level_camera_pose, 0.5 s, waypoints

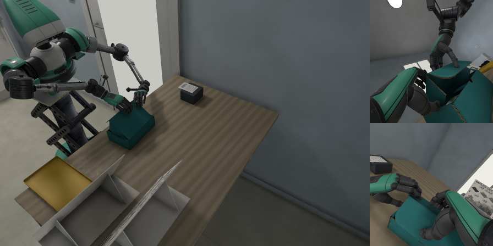R -352 964 1144, 31 95 8, 90 -26 -36, 65, tips 16 3 124, 21 84 125, 4 83 125, -12 84 122, -27 86 109. L -291 996 1198, 5 44 -89, 6 89 45, 53, tips 15 -15 124, 21 -85 126, 4 -82 125, -12 -77 122, -27 -79 109. Base. Camera 1931, -1 69 73, 100 1 0
R412741536531595508590474464065t500500500i500500500m500500500r500500500l500500500 L427749549505544411506589545053t500500500i500500500m500500500r500500500l500500500 B500500500

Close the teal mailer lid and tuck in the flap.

R413742535547588502585456471043t499512500i500493499m500495499r500493500l500493500 L427750549505545411506589545057t500505500i500504500
